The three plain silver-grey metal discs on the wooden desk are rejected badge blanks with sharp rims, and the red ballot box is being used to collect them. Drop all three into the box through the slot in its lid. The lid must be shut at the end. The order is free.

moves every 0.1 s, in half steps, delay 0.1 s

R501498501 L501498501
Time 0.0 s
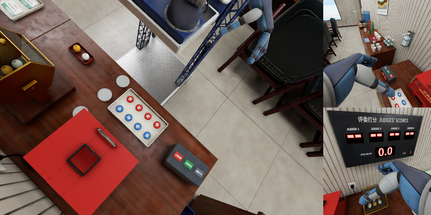C568 R441562364504559419402488486081t513490603i518589604m503590605r489590602e523515456 L566578317449571451424491565081t513510603i518411604m503411605r489410602e578524436

Lm500501500
Li498500500m500516499r500509501
Li496500500m500537488r500536496
Li496500500m501547468r502553473
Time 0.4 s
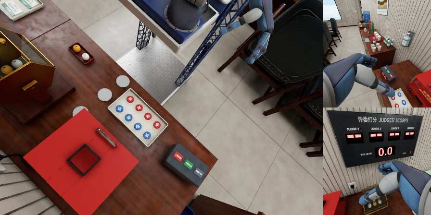C568 R441562364504559419402488486081t513490603i518589604m503590605r489590602e523515456 L566578317449571451424491565078t513510603i516411604m503429603r489424603e578524436

Li497500500m502535463r502543457
Lm501515473r502520463
Lr501504481
Lm500501495
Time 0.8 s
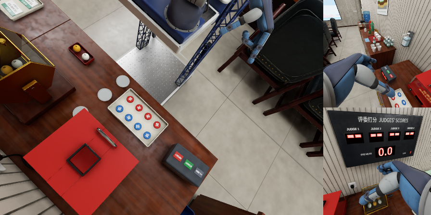C568 R441562364504559419402488486081t513490603i518589604m503590605r489590602e523515456 L566578317449571451424491565061t513510603i513411604m505463567r491467562e578524436

Lt500499500i500501500m500500496r500499495
L487502495500502503500t500495501i500504501
L465506486500506506500i500504501
L437512476502510509500
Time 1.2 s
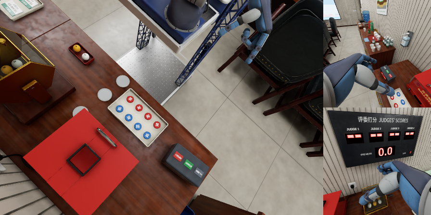C568 R441562364504559419402488486081t513490603i518589604m503590605r489590602e523515456 L562579315447570452426490566055t513507604i513415605m505463562r491466555e578522434

L417518468504514513500
L404522465503516516500
L400526467503514516500
L400530469503512516500
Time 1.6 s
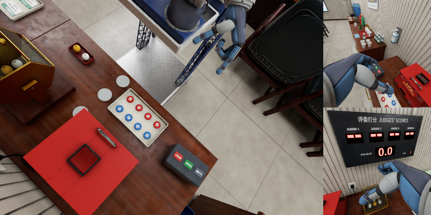C568 R441562364504559419402488486081t513490603i518589604m503590605r489590602e523515456 L545583309437566459433482572054t513506604i513416605m505463562r491466555e575518424

L401534474505512517500
L400538479505510517500
L402540484505508514500
L409544486505506514500
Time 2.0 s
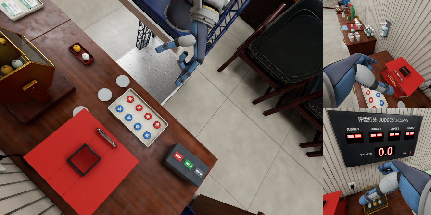C568 R441562364504559419402488486081t513490603i518589604m503590605r489590602e523515456 L520592303426559467443471576054t513506604i513416605m505463562r491466555e562513404

L416544490505504514500
L420546495505502514500
L419554497505500512500
L418562502507500510500
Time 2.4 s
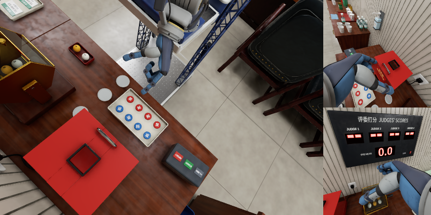C568 R441562364504559419402488486081t513490603i518589604m503590605r489590602e523515456 L502602301420552471447462576054t513506604i513416605m505463562r491466555e552514389

L420570507507498510500
L423574513507494510500
L430580518507492507500e440532422
L437586522507490505500
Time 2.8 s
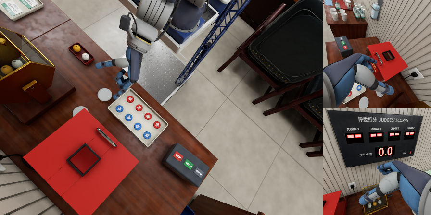C568 R441562364504559419402488486081t513490603i518589604m503590605r489590602e523515456 L485618303418548470448455572054t513506604i513416605m505463562r491466555e541519372

L446590527507488502500
L453592534506488500500
L465596539506488497500
L476596546506486495500
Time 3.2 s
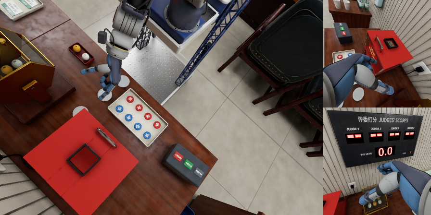C568 R441562364504559419402488486081t513490603i518589604m503590605r489590602e523515456 L475639309421550466441452565054t513506604i513416605m505463562r491466555e524530359

L488596549505484490500
L496594552505484487500
L507592558502484485500
L515590562502484482500
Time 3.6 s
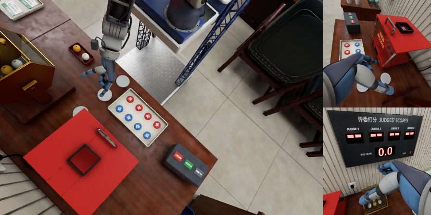C568 R441562364504559419402488486081t513490603i518589604m503590605r489590602e523515456 L474657318428557460432454557054t513506604i513416605m505463562r491466555e511540355

L526586565501486477500
L535580565500486476500
L543572569498486474500
L549566569500488473500
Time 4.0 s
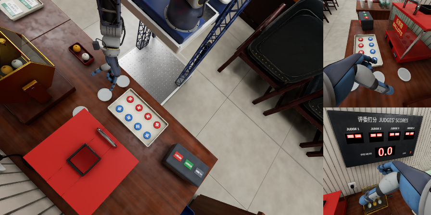C568 R441562364504559419402488486081t513490603i518589604m503590605r489590602e523515456 L481677333445569452418469548054t513506604i513416605m505463562r491466555e490560357

L556560571500488470500
L559554571497490467500
L558542567497492470500
L554532556497494473500e468560524
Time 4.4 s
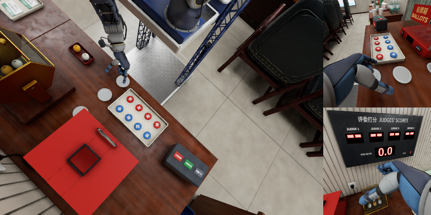C568 R441562364504559419402488486081t513490603i518589604m503590605r489590602e523515456 L492688346463577448411486543054t513506604i513416605m505463562r491466555e481571363

L543520542497494479500
L531512531499496484500
L516504518
L508502506500500497500
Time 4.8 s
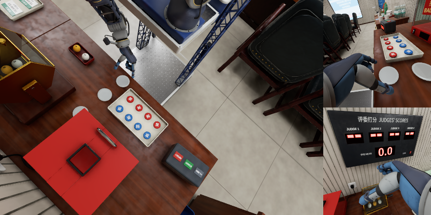C568 R441562364504559419402488486081t513490603i518589604m503590605r489590602e523515456 L501693355476581446408500540054t513506604i513416605m505463562r491466555e475581367

hold
hold
L500498500
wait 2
L501496501
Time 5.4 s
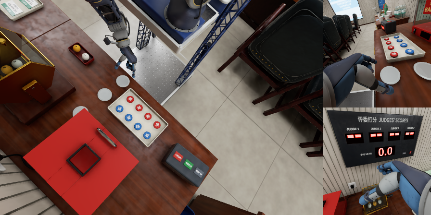C568 R441562364504559419402488486081t513490603i518589604m503590605r489590602e523515456 L501693355477581446408500540054t513506604i513416605m505463562r491466555e475581368

hold
hold
L501502499
L501516489
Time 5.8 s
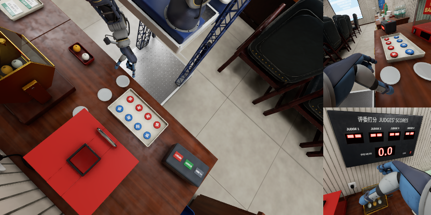C568 R441562364504559419402488486081t513490603i518589604m503590605r489590602e523515456 L501693354477581446408500540054t513506604i513416605m505463562r491466555e475581368

L498530477
L497538473
L496536474
L494530481
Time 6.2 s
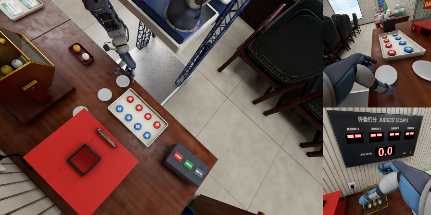C568 R441562364504559419402488486081t513490603i518589604m503590605r489590602e523515456 L500700349477581446408500540054t513506604i513416605m505463562r491466555e475588365

L495520488
L500510494
hold
L501500501
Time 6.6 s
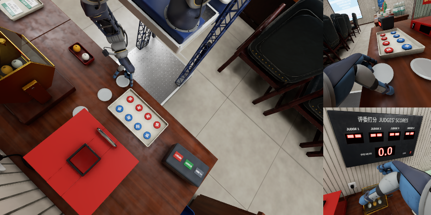C568 R441562364504559419402488486081t513490603i518589604m503590605r489590602e523515456 L499703347476581446408500540054t513506604i513416605m505463562r491466555e475590364

hold
Lt499492500i499507500
L501500501t499486500i499513500
L501502501t499486500i500513500
Lt499487500i500513500
Lt498492500
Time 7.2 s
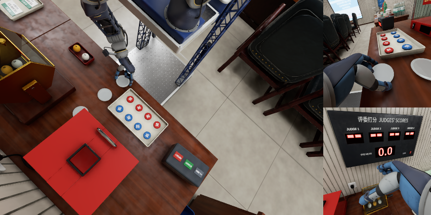C568 R440562364504559419402488486081t513490603i518589604m503590605r489590602e523515456 L500703347477581446408500540038t515495604i513426605m505463562r491466555e475590364

Lt499490500i500510500
Lt499482499i501518499m501500497r500500497
Lt499476497i501524497
hold
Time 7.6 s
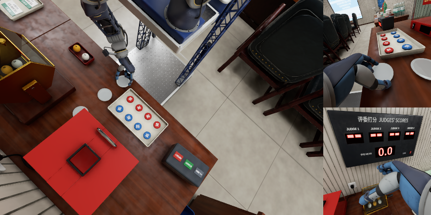C568 R440562364504559419402488486081t513490603i518589604m503590605r489590602e523515456 L499703348477581446408500540034t515492605i514428605m505463560r491466553e475590364

L500500500m500500497r500500498
L497488503r500500498
L494470505m500500497r500500498
L484444506500502500500
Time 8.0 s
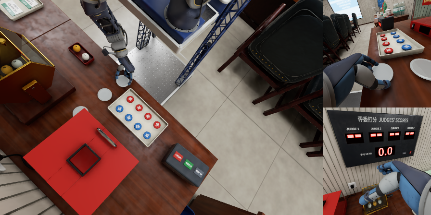C568 R440562364504559419402488486081t513490603i518589604m503590605r489590602e523515456 L499700348477581446408500540034t513492605i513428605m506463557r491466551e475587364

L474426504500504500500t501477496m500500498r500499498
L461412495500510500500
L454406482500516500500m500500498r500499498e538402503
L454406464499524501500e548402497
